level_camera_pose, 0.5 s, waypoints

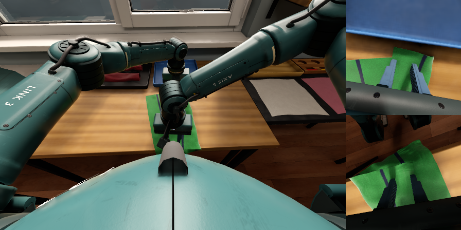R 1 419 221, 0 100 1, -100 0 5, 30. L 13 418 474, 0 100 7, 100 0 -4, 30. Base. Head 0 52. Camera 433, 0 78 62, 100 0 0
R500605305500600501400500505030 L503605368500600507600500496030 B500500500 E500500

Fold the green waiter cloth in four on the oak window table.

R500605305501600500400501505019 L503606368501600506600499496022
